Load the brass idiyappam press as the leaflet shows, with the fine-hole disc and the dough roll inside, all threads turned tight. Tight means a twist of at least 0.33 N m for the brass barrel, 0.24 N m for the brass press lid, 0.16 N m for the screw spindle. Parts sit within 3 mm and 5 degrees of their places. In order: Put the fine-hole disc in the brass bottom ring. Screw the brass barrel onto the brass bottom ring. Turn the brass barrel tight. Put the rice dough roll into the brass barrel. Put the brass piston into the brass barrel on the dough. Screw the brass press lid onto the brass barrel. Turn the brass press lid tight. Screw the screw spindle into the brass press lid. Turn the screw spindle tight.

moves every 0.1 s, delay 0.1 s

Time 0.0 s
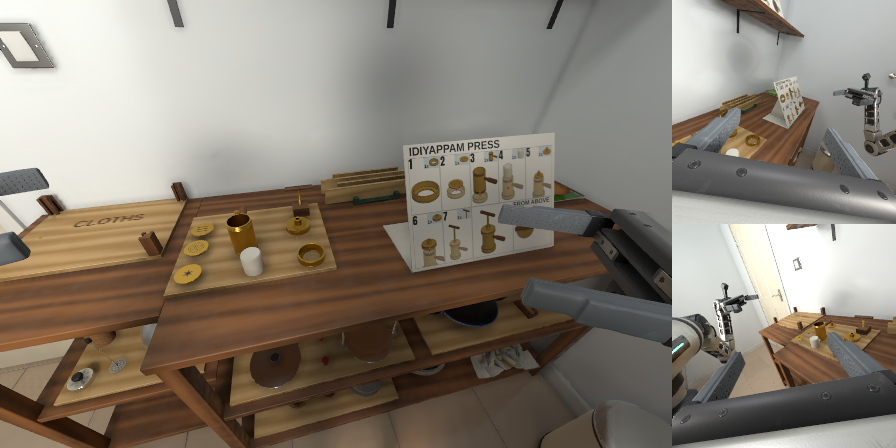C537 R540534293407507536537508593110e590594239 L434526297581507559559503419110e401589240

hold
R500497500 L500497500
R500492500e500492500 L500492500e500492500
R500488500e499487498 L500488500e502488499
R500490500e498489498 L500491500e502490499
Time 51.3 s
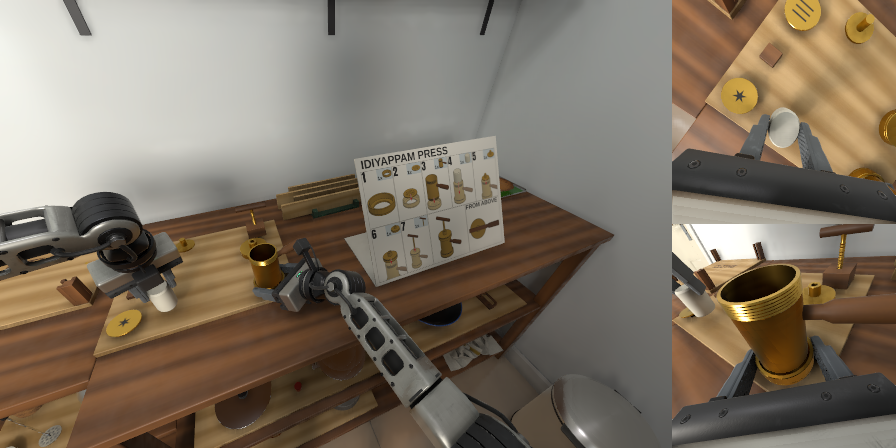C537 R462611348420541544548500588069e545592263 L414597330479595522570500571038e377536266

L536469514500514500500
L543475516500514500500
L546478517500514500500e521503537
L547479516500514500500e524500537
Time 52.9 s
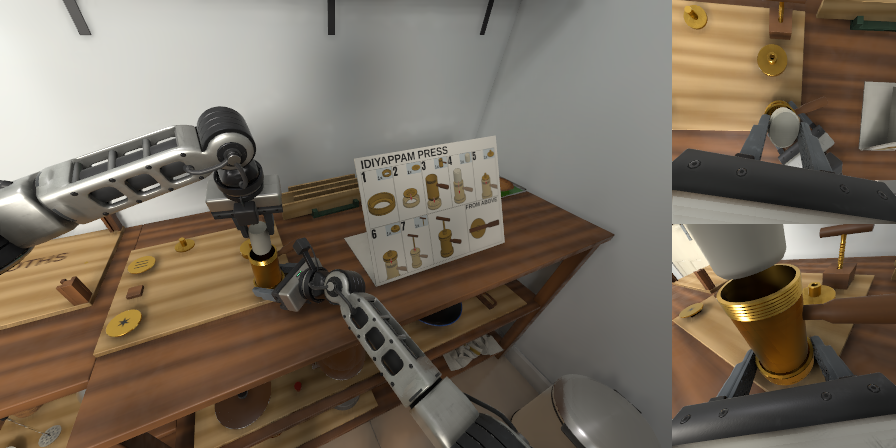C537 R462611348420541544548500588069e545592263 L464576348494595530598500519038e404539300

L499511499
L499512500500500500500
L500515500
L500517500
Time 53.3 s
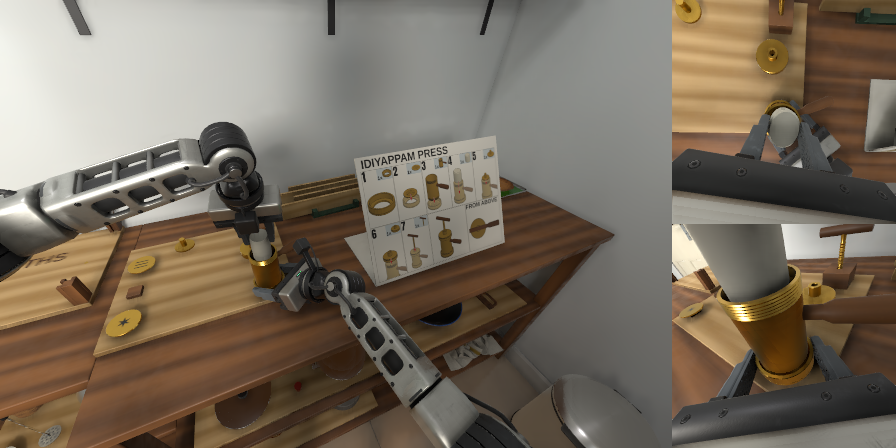C537 R462611348420541544548500588069e545592263 L464581348495595530598500518038e403541299

L500515500
L500511500
hold
hold
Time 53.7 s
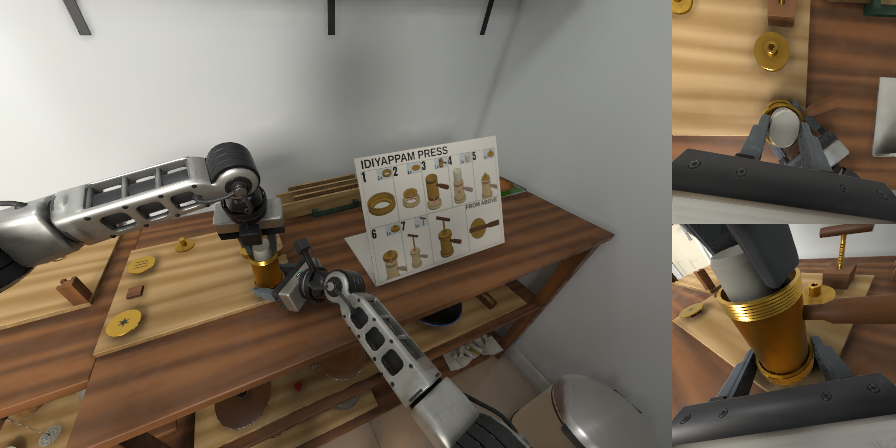C537 R462611348420541544548500588069e545592263 L464587348495595530598500518038e403543298

L500499500
hold
L500500500500500500518
hold
hold
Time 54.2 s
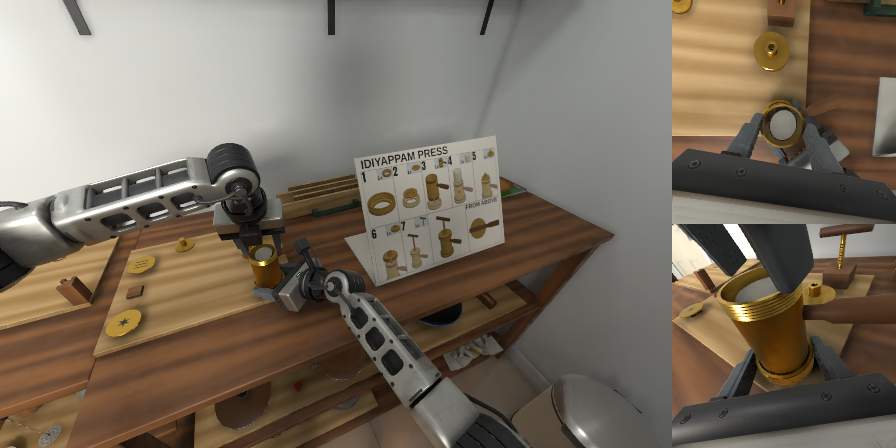C537 R462611348420541544548500588069e545592263 L464587348495595530598500518056e403543298

hold
L500498500
L499489500
L494481502500499500500
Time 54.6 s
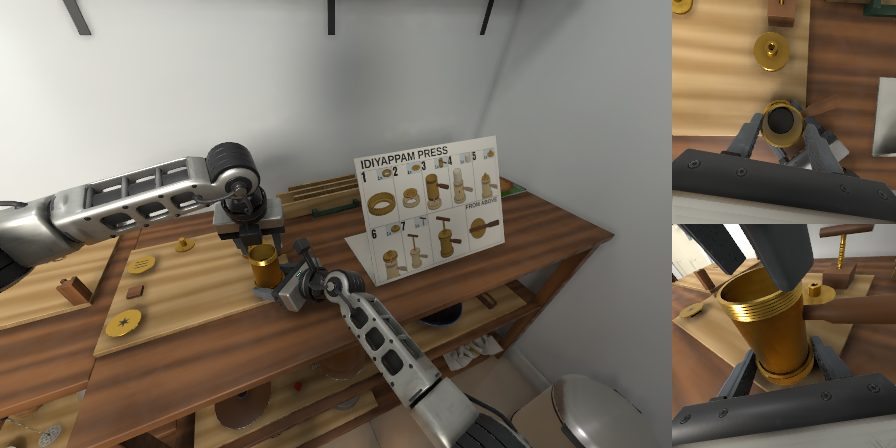C537 R462611348420541544548500588069e545592263 L464586348495595530598500518056e403543298

L478488510
L462500519500499500500
L455509523500498500500
L454513523
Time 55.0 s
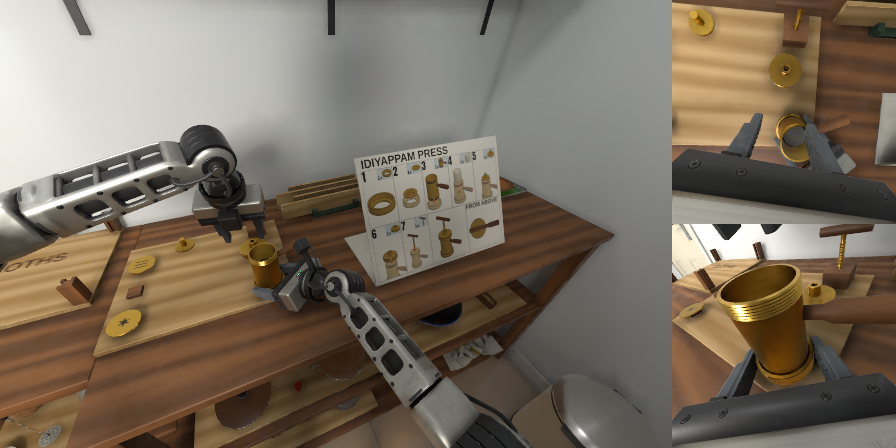C537 R462611348420541544548500588069e545592263 L452583354494595530598500520056e398541296

L454514522500499500500
L454513522500498500500e490497490
L454513523
L455513523500499501500
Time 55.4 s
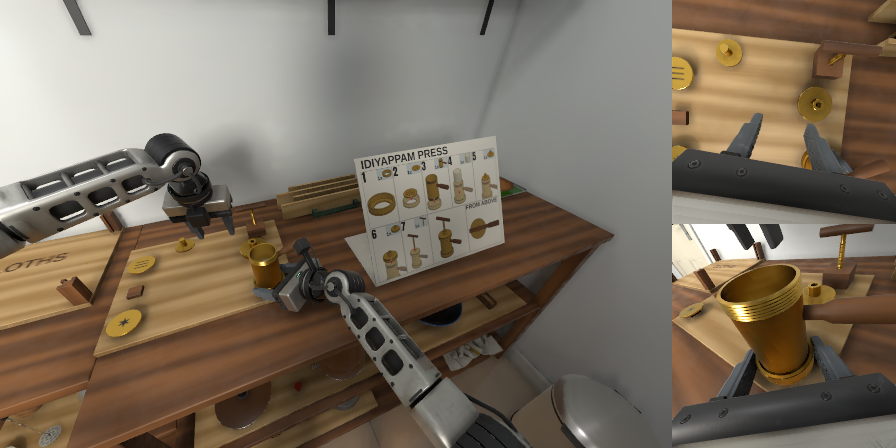C537 R462611348420541544548500588069e545592263 L431589364494596529597500522056e393541290

L454513522500498501500
L455513522500498500500
L456513522
L459512521500499500500
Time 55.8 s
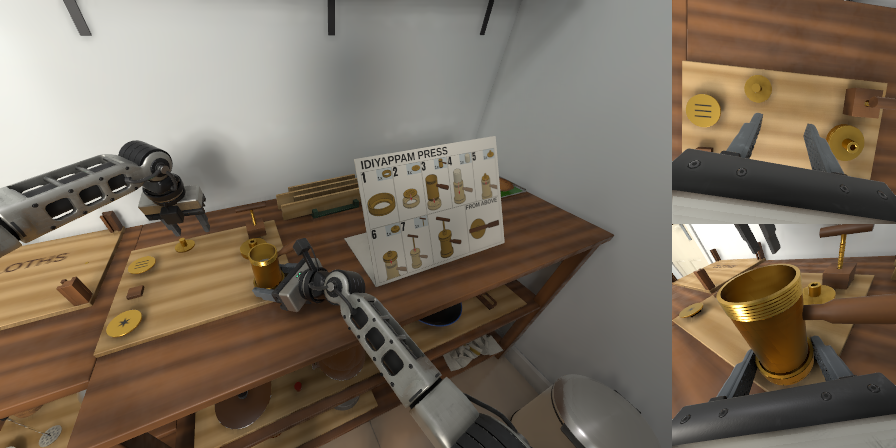C537 R462611348420541544548500588069e545592263 L411595374493596528597500525056e393542290

L468510517
L478506512
L489502506501499501500
hold
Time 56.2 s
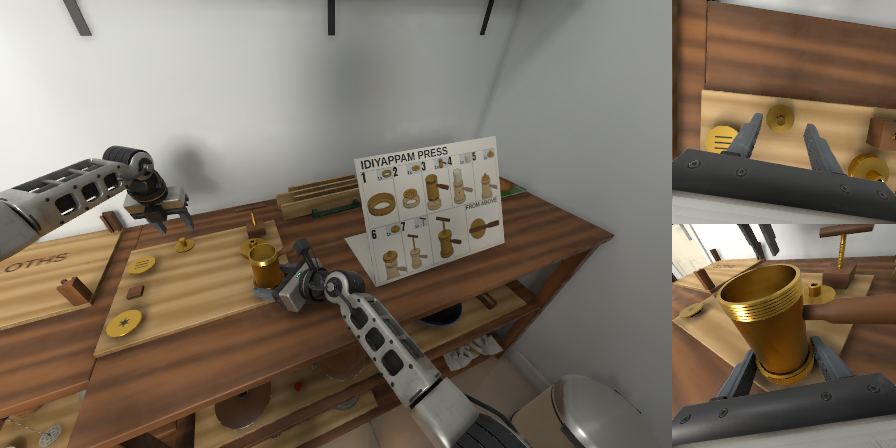C537 R462611348420541544548500588069e545592263 L398599381493596528597500526056e396543293

hold
L500501500500500500500
hold
L501501500500500500478
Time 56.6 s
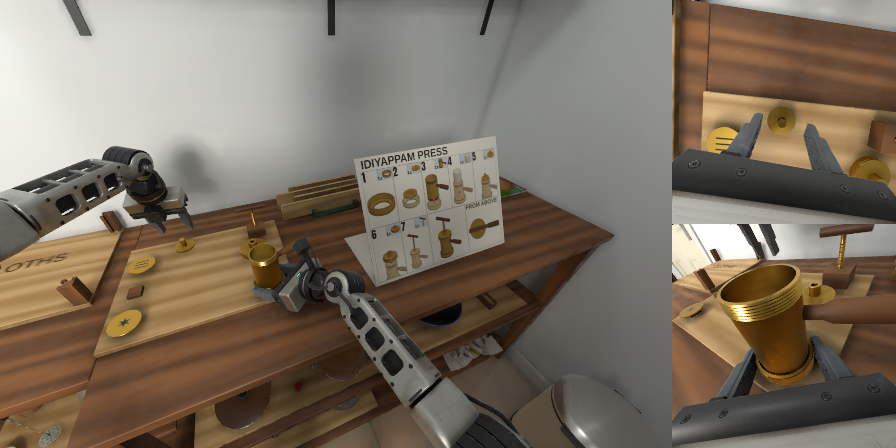C537 R462611348420541544548500588069e545592263 L398599381492596528597500526056e397543293

L501507500
L500514500
L500517500
L500517499
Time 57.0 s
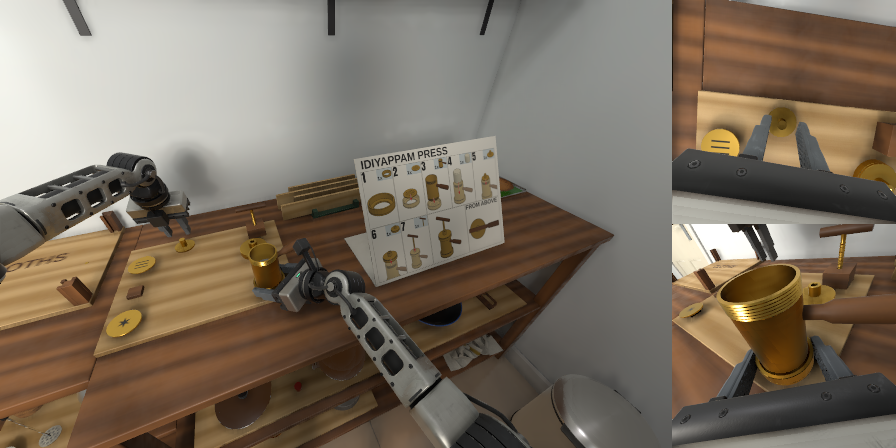C537 R462611348420541544548500588069e545592263 L398603381492596528597500526034e397544294

L500514499
L500511500
L500507500
hold
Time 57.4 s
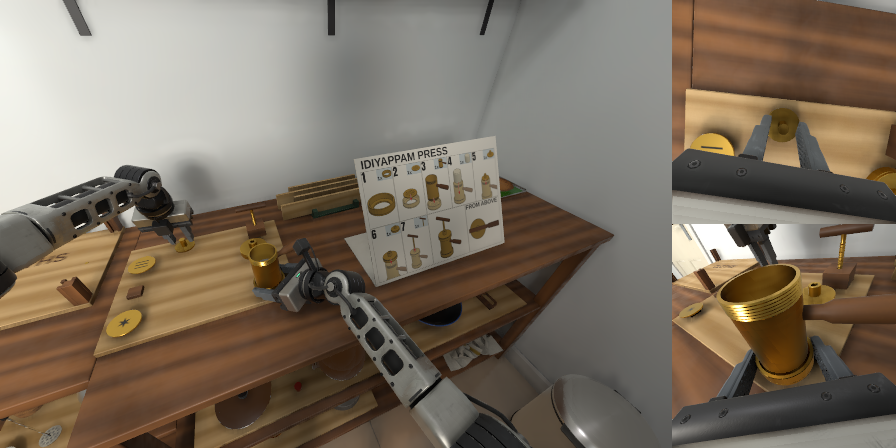C537 R462611348420541544548500588069e545592263 L398609381492596528597500526034e398547294

hold
hold
L500499500500500500466
hold
hold
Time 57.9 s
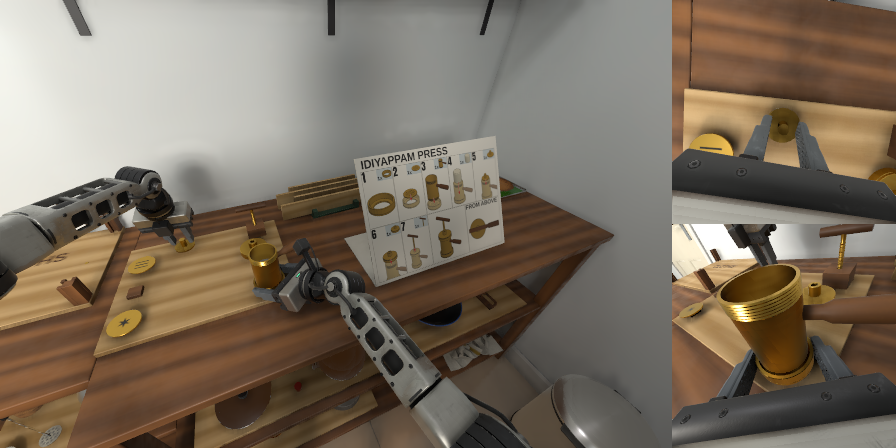C537 R462611348420541544548500588069e545592263 L398609381492596528597500526019e398547294

hold
L501495500
L503486499500501500500
L513479494500503500500
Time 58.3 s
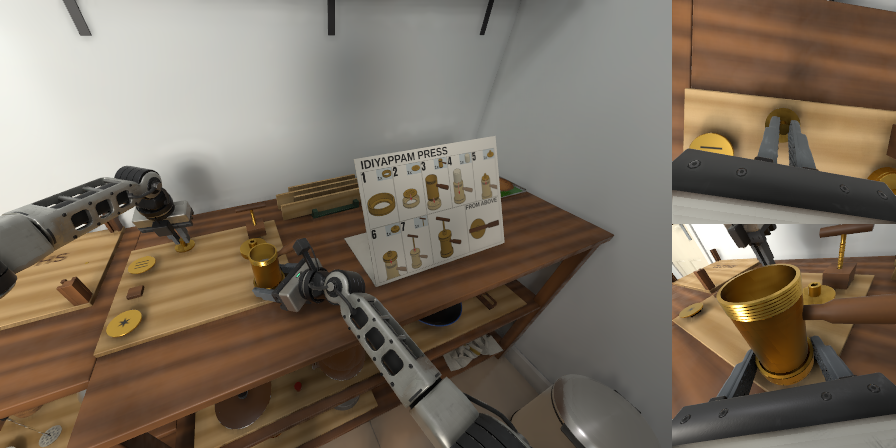C537 R462611348420541544548500588069e545592263 L398609381492596528597500526013e398547294

L527478487500505499500
L536480482500505499500
L539481480500505500500
L541482480500506500500
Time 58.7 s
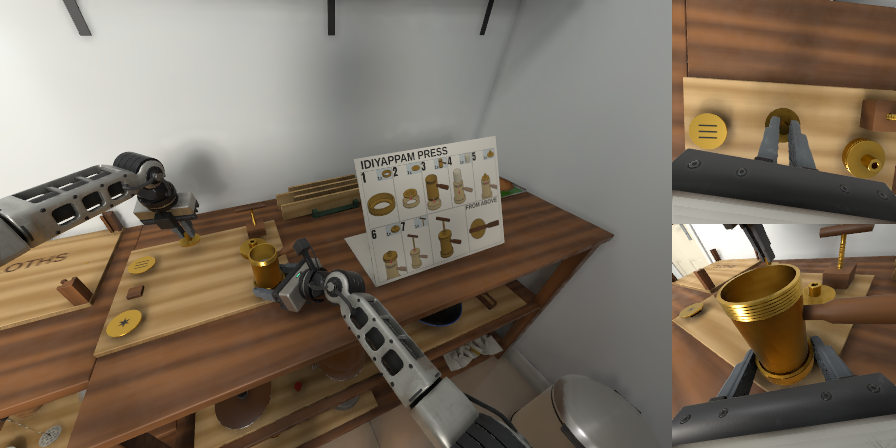C537 R462611348420541544548500588069e545592263 L408599376494596529598500520013e393544290

L541482480499506500500
L541481480499506499500
L542481481500506499500
L542481481500505500500e503494505
